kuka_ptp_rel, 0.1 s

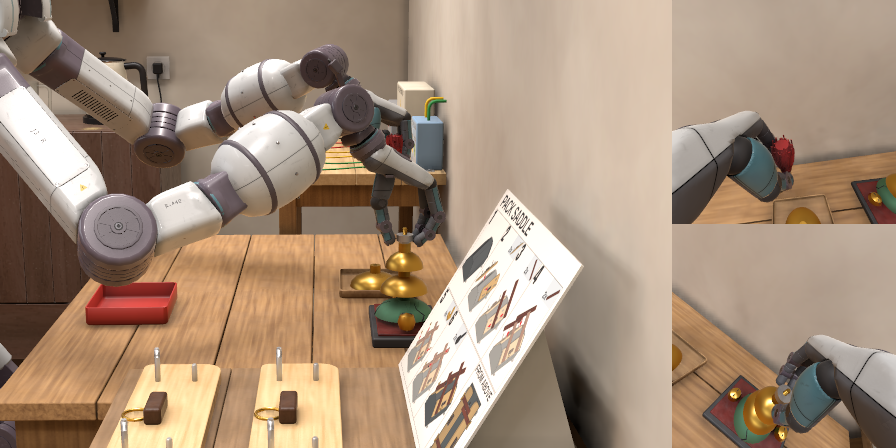R joints 60 25 -26 96 24 -83 25, 826 -192 178, -1 1 -100, 100 3 -1, 30, tips 22 32 153, 34 82 155, 9 83 154. L joints 68 29 -34 95 39 -73 48, 856 112 254, 4 -40 -91, -100 -9 -1, 0, tips 22 -44 152, 24 -74 154, 9 -56 79. Torso joints 466. Base. Camera 492 -1942 590, 12 97 -22, 99 -12 0

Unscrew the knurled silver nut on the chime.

R: PTP_REL {A1 0.34, A2 -2.87, A3 0.09, A4 -0.91, A5 -7.49, A6 -5.62, A7 9.18}
R: GRIP(21.7)
R: SET_thumb({thumb_x 0.1, thumb_y 1.3, thumb_z 0.0})
R: SET_index({index_x 0.0, index_y -1.5, index_z 0.0})
R: SET_middle({middle_x 0.0, middle_y -1.5, middle_z 0.0})
L: GRIP(0.0)
